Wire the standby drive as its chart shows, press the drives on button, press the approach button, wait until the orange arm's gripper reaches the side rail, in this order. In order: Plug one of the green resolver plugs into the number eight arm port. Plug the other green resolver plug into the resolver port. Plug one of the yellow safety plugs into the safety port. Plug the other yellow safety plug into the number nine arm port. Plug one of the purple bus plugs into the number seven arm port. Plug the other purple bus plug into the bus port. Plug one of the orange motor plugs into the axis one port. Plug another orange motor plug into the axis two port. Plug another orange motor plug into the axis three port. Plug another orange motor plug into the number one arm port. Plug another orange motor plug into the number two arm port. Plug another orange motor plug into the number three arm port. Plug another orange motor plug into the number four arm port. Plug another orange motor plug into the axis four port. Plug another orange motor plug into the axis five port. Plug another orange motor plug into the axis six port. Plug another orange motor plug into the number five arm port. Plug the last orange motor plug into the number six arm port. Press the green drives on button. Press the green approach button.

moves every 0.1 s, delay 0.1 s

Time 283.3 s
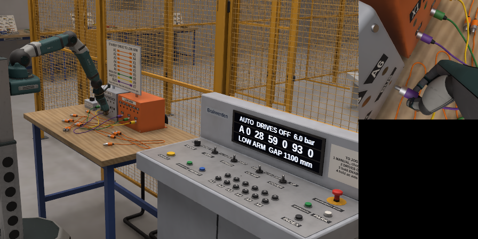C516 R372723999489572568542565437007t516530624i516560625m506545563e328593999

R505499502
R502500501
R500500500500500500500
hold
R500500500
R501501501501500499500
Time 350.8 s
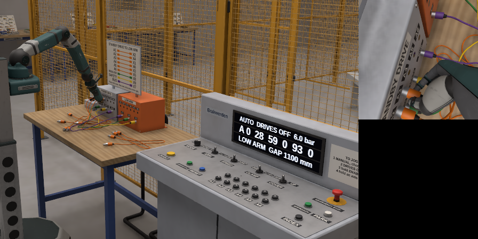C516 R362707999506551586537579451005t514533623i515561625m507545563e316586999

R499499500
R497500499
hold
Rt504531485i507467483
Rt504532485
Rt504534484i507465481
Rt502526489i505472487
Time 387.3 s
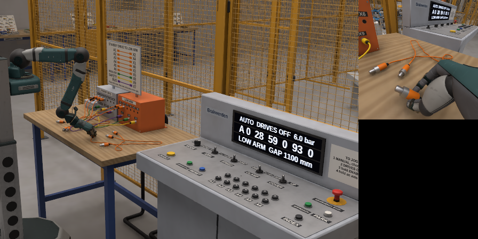C516 R366734971532580550585500447008t514529624i516559625m507545563e354610960

hold
hold
hold
hold
hold
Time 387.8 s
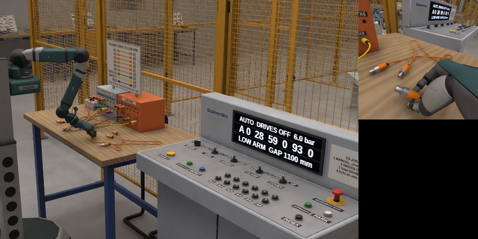C516 R366734971532580550585500447008t514529624i516559625m507545563e354610960

Rt503509498i501492497
hold
hold
hold
hold
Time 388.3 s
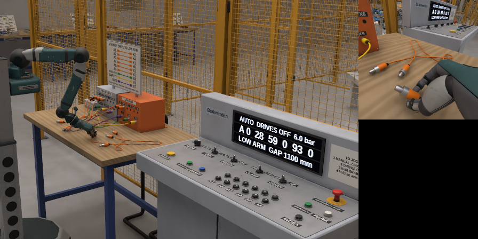C516 R366734971532580550585500447008t516529624i516559625m507545563e354610960

hold
hold
hold
hold
hold
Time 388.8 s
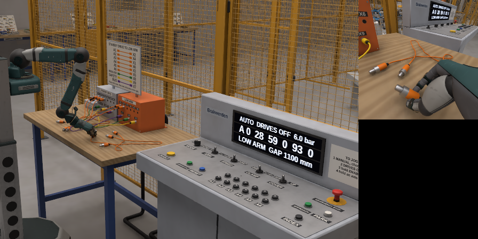C516 R366734971532580550585500447008t516529624i516559625m507545563e354610960

hold
hold
hold
hold
hold
Rt500506499i500495499
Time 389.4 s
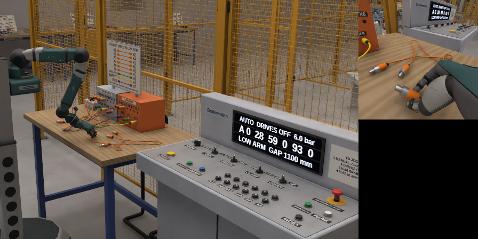C516 R366734971532580550585500447008t516529624i516559625m507545563e354610960

R500499500t500501500i500499500
Rt500498500i500501500
R500498500t500496500i500503500
R500493500t500494500i500508500m500500501
R501488500499499500500t500494500i499510500m500499505
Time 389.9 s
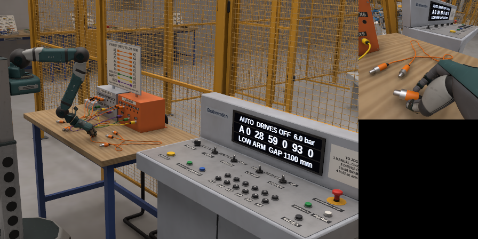C516 R366733971532580550585500447012t515527624i516561625m507545563e354610960

R508484501491492500500t500498500i499507500m500499504
R516483503482484500500t500501500i499503500m499498508
R523488504474477500500m499499507
R527494505469471500500m500500503
R528497506468469499500m500500502
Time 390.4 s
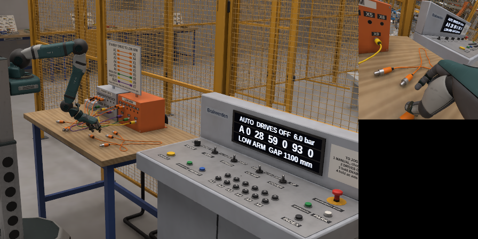C516 R372726971522591535594489468018t515523624i515570626m506543571e352597961

R527499506469469499500m500500502
R526500506469468499500m500500502
R526500506469467499500m500501502
R526500505470467498500
R523501505472469498500
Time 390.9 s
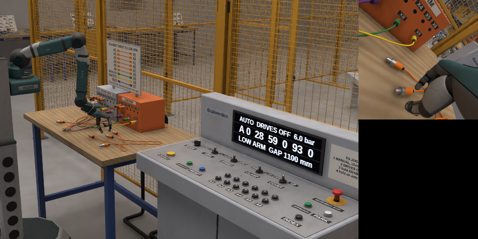C516 R387726972517598488593488536018t515524624i515570626m506543573e350589964

R514500503483480499500
hold
hold
R500500500500500500500
hold
